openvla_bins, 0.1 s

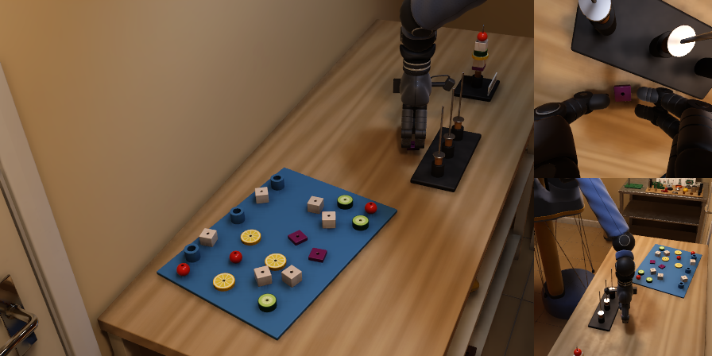R 347 -96 1583, 8 82 57, -19 57 -80, 38, tips 0 -31 159, 15 29 160, -15 30 160. Base. Camera 897, -8 -81 -58

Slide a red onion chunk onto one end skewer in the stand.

129 133 132 128 128 128 64 128 128 128 128 128 128 128 128 128 128 128 128
